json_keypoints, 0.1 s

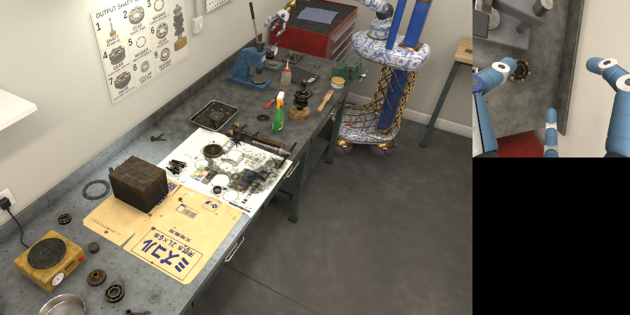R 640 503 204, 40 51 -76, 91 -27 30, 99, tips 0 -57 147, 50 29 147, -50 29 147. Base. Camera -552 2714 1248, 42 -63 -66, -83 -56 1
{"arm": {"points": [592.3, 441.8, 295.3, 586.1, 518.7, 185.8, 694.9, 486.4, 221.7], "thumb": [0.0, -57.3, 146.7], "index": [50.0, 28.9, 146.7], "middle": [-49.8, 28.6, 146.6]}, "base": [0.0, 0.0, 0.000]}

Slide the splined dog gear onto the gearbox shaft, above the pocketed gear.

{"arm": {"points": [601.6, 430.5, 253.4, 586.4, 510.1, 146.6, 698.2, 492.7, 184.4], "thumb": [0.0, -57.5, 146.7], "index": [50.2, 29.1, 146.7], "middle": [-49.7, 29.2, 146.5]}}
